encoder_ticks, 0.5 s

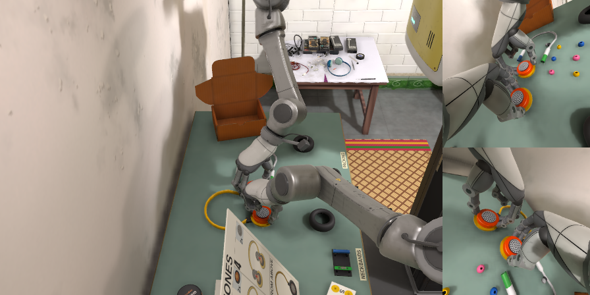R joints 76 15 -123 97 13 -52 118, 516 104 27, 0 0 -100, 87 49 0, 45, tips 13 19 134, 26 79 135, 7 80 135, -11 47 60. L joints 22 55 -64 115 26 -40 28, 496 199 28, 0 1 -100, -71 71 0, 44, tips 14 -21 134, 25 -82 135, 6 -82 135, -11 -46 61. Torso joints 849. Camera 528 898 887, 7 -74 -67, -100 -3 -6
2916,2223,653,3146,2196,1460,3385,45,13,19,134,26,79,135,7,80,135,-11,47,60,2300,2679,1320,3357,2349,1593,2366,44,14,-21,134,25,-82,135,6,-82,135,-11,-46,61,849

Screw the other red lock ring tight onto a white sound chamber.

2914,2220,656,3147,2203,1448,3389,47,13,18,134,26,80,135,7,81,135,-11,46,61,2295,2676,1325,3357,2343,1588,2374,46,14,-20,134,25,-83,135,6,-83,135,-11,-45,62,849
